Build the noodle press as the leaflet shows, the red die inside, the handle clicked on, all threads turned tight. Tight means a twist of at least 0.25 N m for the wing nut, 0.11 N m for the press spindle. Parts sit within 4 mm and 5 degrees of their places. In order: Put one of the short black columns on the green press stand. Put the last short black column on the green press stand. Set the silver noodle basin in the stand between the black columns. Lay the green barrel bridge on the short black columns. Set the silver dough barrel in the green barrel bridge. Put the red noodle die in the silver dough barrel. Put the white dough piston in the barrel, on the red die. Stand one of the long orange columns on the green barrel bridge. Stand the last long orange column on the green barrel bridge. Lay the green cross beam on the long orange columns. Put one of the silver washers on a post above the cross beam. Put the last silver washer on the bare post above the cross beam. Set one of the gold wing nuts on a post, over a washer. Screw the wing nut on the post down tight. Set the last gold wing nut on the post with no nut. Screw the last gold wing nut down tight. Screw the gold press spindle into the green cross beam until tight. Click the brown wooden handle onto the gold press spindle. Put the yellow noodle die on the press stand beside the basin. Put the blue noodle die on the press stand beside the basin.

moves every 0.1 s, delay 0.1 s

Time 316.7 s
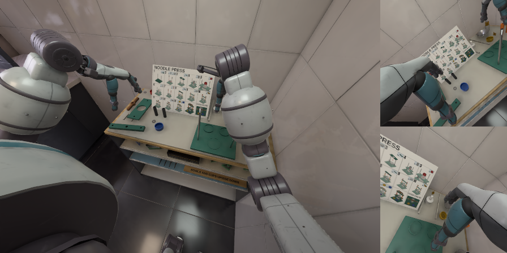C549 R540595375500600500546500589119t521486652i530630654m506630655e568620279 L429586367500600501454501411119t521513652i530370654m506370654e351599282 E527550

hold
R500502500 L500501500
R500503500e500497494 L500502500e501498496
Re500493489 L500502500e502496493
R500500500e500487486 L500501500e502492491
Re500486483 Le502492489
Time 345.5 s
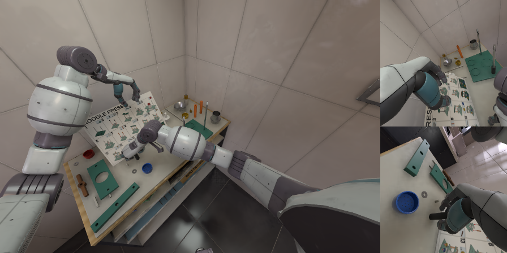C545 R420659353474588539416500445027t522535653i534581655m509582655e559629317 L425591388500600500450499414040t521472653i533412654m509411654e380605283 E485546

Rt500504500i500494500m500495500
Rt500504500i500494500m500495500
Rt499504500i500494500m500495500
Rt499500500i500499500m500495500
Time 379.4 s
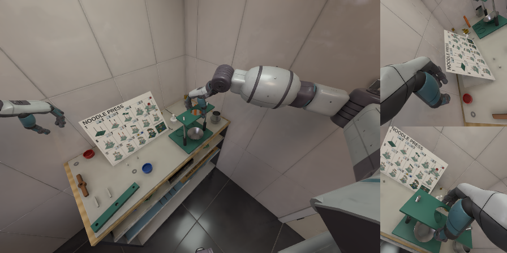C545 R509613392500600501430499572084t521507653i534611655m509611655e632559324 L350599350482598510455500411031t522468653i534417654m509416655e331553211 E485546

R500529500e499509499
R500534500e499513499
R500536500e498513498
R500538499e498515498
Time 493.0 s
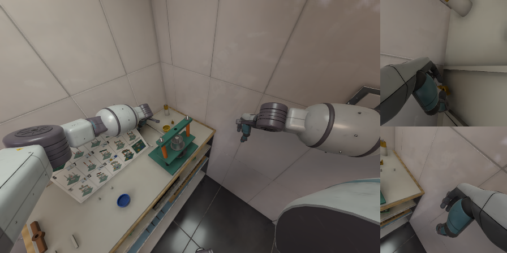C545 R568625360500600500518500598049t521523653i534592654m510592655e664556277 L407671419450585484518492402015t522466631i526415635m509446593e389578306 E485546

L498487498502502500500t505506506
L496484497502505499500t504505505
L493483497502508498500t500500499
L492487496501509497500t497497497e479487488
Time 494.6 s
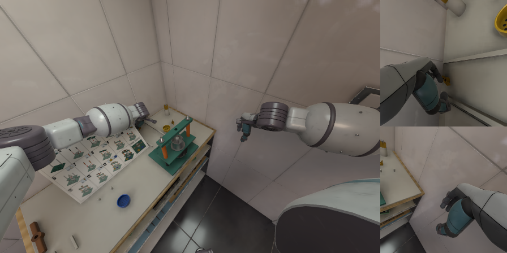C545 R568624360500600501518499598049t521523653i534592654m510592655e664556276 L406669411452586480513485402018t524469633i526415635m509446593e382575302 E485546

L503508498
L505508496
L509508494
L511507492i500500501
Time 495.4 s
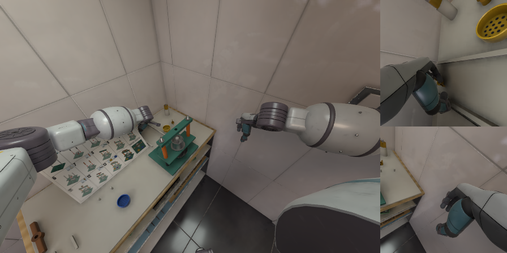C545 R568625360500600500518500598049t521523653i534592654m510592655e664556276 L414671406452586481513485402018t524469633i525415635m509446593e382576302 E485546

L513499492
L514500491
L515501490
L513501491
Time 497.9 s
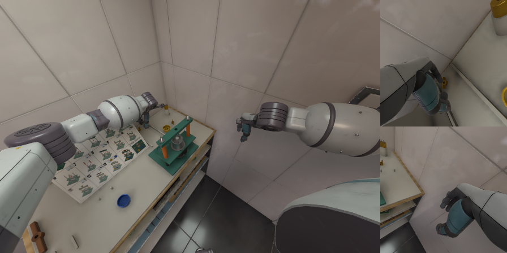C545 R568624360500600501518499598049t521523653i534592654m510592655e665556276 L419661410489595470573487433018t524469633i525416635m509446593e392578307 E485546

L497502499508482500500e502504500
L497501498508482501500
L497501498508482501500
L497502498508483502500
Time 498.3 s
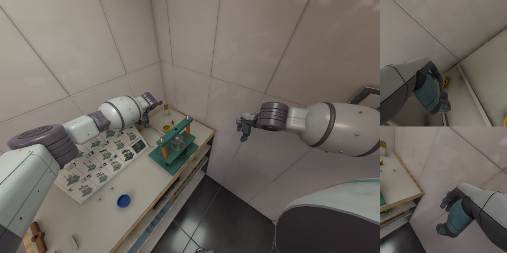C545 R568624360500600501518499598049t521523653i534592654m510592655e665556276 L418661409496598479588494453018t524469633i525416635m509446593e392580307 E485546

L495503499508483503500
L494501499508482504500
L492500500508482505500
L492500501507483505500e511502505
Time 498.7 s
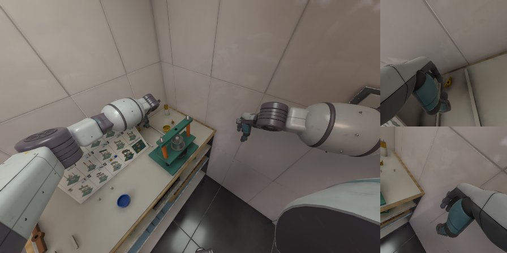C545 R568624360500600501518499598049t521523653i534592654m510592655e665556276 L416662410495599489597502476018t524469633i525416635m509446593e395583307 E485546

L491500502507483506500e514501507
L490498503506483507500e516501508
L490498502505483508500e518502509
L491497502505485507500e519502509
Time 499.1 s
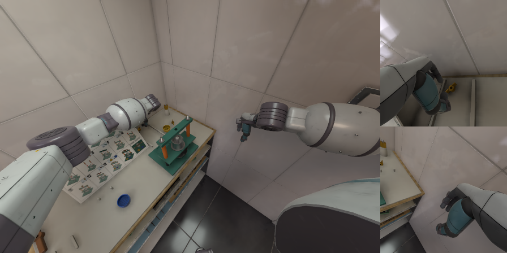C545 R568625360500600501518499598049t521523653i534592654m510592655e665556276 L412662411489599496599511501018t524469633i525416635m509446593e401583310 E485546

L492496502504488506500e516500507
L495497502502491504500e514500506
L498501500500495503500
hold
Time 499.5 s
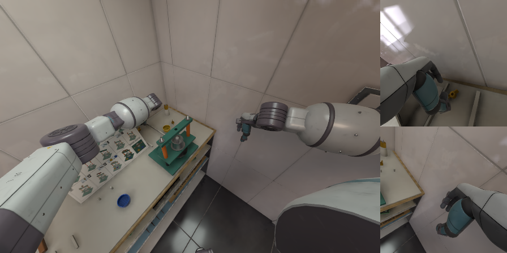C545 R568625360500600500518500598049t521523653i534592654m510592655e664556276 L409661411483599497597517515018t524469633i525416635m509446593e406584312 E485546

L499498501
hold
hold
hold
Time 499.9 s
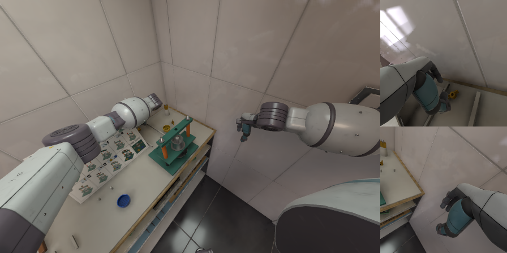C545 R568624360500600501518499598049t521523653i534592654m510592655e665556276 L409661411483598497597518515018t524469633i525416635m509446593e406583313 E485546

L500504501499498498500t500499500i500501500
L501510503498495495500t500497499i500503499m500500499
L501515504497492493500t500499500i500501500m499500500
L502516505497492493500m500500501
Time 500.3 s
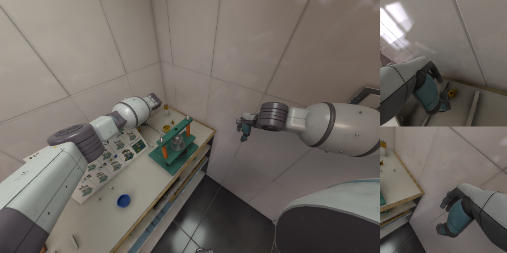C545 R568624360500600501518499598049t521523653i534592654m510592655e665556276 L410664412489599494597512521015t524467633i526418635m508446592e412584314 E485546

L501516503498494495500i500499500m500500501
L501515502499496497500i500499500
L500514500
L500512500
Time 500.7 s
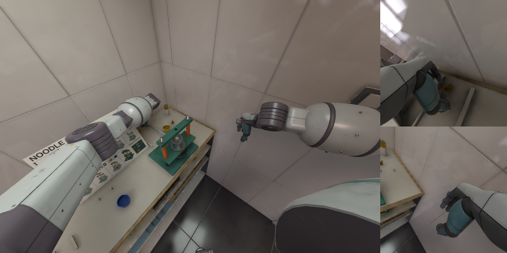C545 R568624360500600501518499598049t521523653i534592654m510592655e664556276 L410671413495599490596508527016t524468633i526416635m509446593e421586317 E485546

L499512500
L500511500
L500507500
L501503500
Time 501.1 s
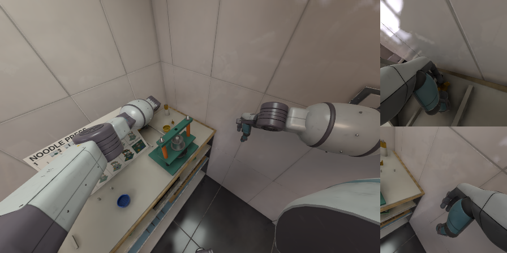C545 R568624360500600501518499598049t521523653i534592654m510592655e665556276 L410675413495599491596508527016t524468633i526416635m509446593e424587317 E485546

hold
hold
Lt500498500i500501500
Lt500495500i501505500
hold
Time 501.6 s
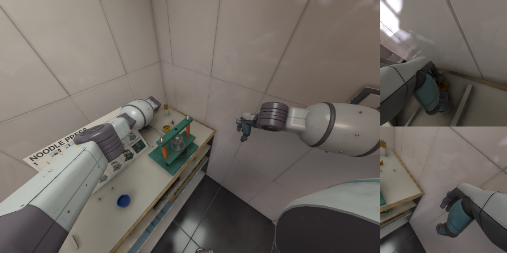C545 R568624360500600501518499598049t521523653i534592654m510592655e665556276 L410675413494599491596508527015t524467633i526417635m509446593e424587317 E485546

L500500500i500501500
Li500498500
Li499498500
Lt500498500
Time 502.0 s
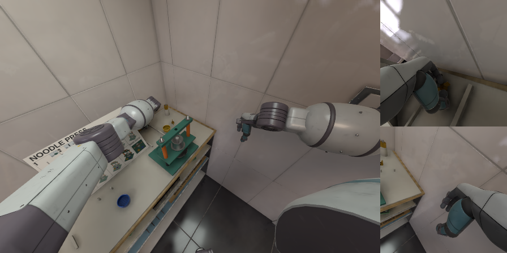C545 R568624360500600501518499598049t521523653i534592654m510592655e665556276 L410675413494599491596508527010t524463633i526418635m509446593e424587317 E485546

Lt500497500
Lt500497500
Lt500497500
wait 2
Lt500498500
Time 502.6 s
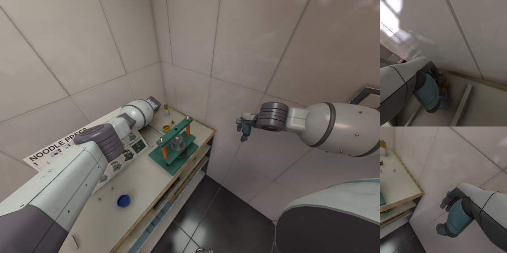C545 R568624360500600501518499598049t521523653i534592654m510592655e665556276 L410675413494599491596508527006t525458634i526418635m509446593e424587317 E485546

hold
Lt500503500
Lt500500498i501503499m500500498
Lt500496497i501506498m500501496
Lt500493497i501508497
L500499500t501494498m500500496
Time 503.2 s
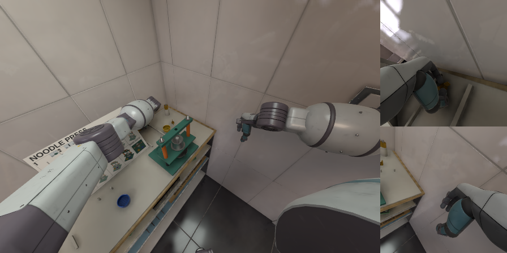C545 R568624360500600501518499598049t521523653i534592654m510592655e665556276 L410675413494599491596508527003t524458632i526422634m509446590e424587317 E485546

L500496500t501494498m500500496
L500492500m500500496
L500490500t501493497i501506498m500500496
L499489500m500500496
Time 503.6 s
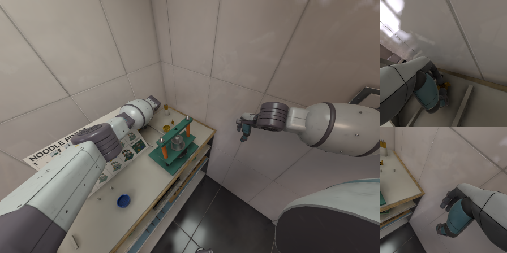C545 R568624360500600501518499598049t521523653i534592654m510592655e665556276 L410672413494599491596508527003t524457632i526422634m509446585e421587316 E485546

L500490500m500500496
L500491500t501493497m500500496
hold
L500498500m500499498
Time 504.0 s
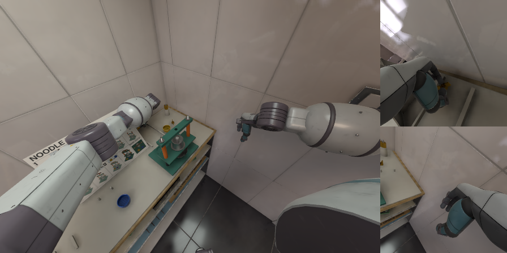C545 R568624360500600501518499598049t521523653i534592654m510592655e665556276 L410669413494599491596508527003t524457633i526422634m509446580e419586316 E485546

L500499500
L500499500
L500499500
L503499501500504500500
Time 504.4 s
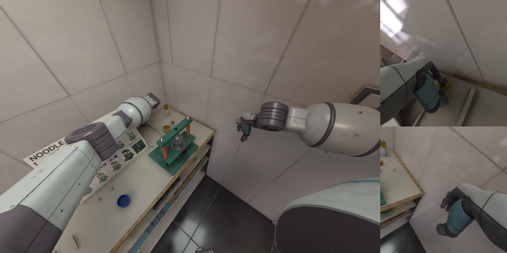C545 R568624360500600501518499598049t521523653i534592654m510592655e665556276 L410669413494599491596508527003t524457633i526422634m509445579e419585316 E485546

L507497502500508500500e487498497
L511494502501513500500e478497493
L514492501501517500500e473497491
L517490499501519500500
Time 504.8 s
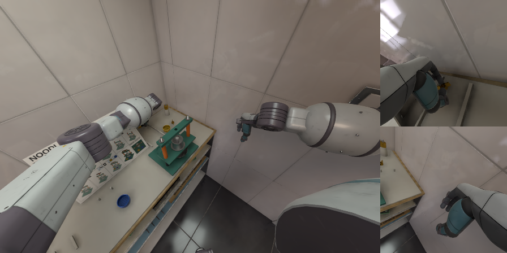C545 R568624360500600501518499598049t521523653i534592654m510592655e665556276 L414666414492599493599508510003t524457633i526422634m509445579e411585314 E485546

L518491498501520500500
L518489498501520500500
L518487498501520500500
L519487497501520500500
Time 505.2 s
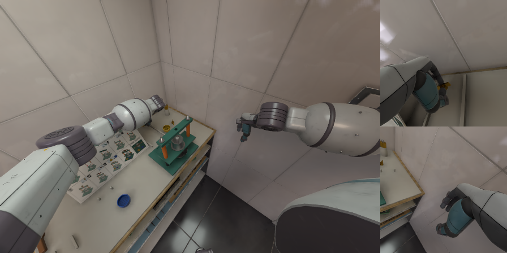C545 R568624360500600501518499598049t521523653i534592654m510592655e665556276 L421661413490599498598509482003t524457633i526422634m509445579e400583310 E485546

L519487495500520500500e476490492
L519485494500520500500e477488492
L519483493501520500500e478488491
L520483493501520500500e479489491
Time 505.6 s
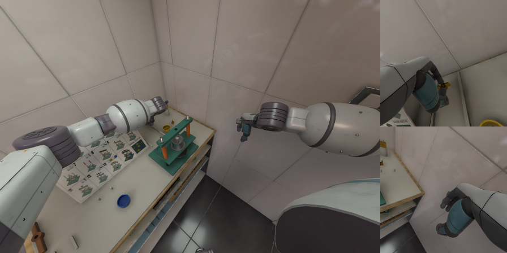C545 R568624360500600501518499598049t521523653i534592654m510592655e665556276 L429655411489599502589511455003t524457633i526422634m509445579e391579306 E485546

L520484492500520501500e480489492
L520484491500520501500e481489492
L520481492501520500500e481487491
L520480491501520500500e482486491
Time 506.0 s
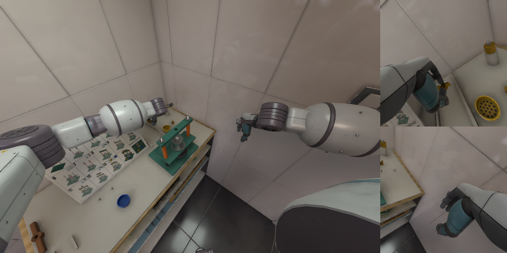C545 R568624360500600501518499598049t521523653i534592654m510592655e665556276 L437648408488599507572513432003t524457633i526422634m509445579e383574303 E485546

L521482490500520500500e483488492
L521480490500520501500e483487492
L521480490501520501500e484487492
L521480490501520500500e484486491
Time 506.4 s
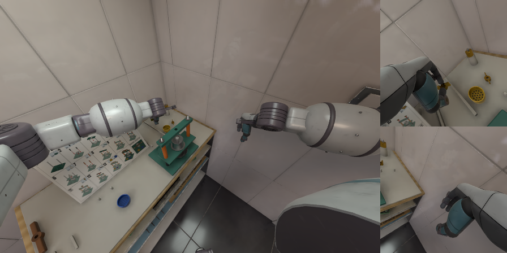C545 R568624360500600501518499598049t521523653i534592654m510592655e665556276 L446640403489599512550516415003t524457633i526422634m509445579e377569300 E485546

L521480489501520500500e485486491
L521480489501520500500
L521480489501520500500
L520480490500520500500
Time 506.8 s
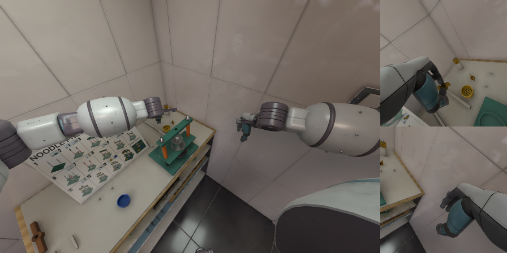C545 R568624360500600501518499598049t521523653i534592654m510592655e665556276 L455632399492598517524518405003t524457633i526422634m509445579e371564297 E485546

L521480490500520499500e488485493
L520480491501520499500e489484493
L520481491501520499500
L520480491501520499500
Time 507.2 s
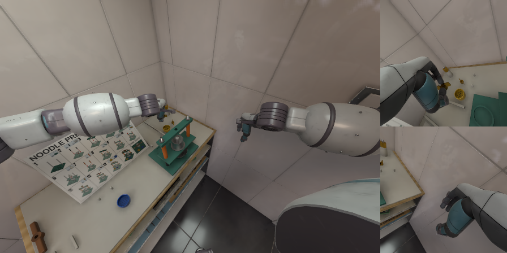C545 R568624360500600501518499598049t521523653i534592654m510592655e665556276 L463624395496598520496520402003t524457633i526422634m509445579e367558294 E485546

L521480491501520499500
L521480491500520499500
L520480491500520499500e494480497
L520480491500520499500e495478498
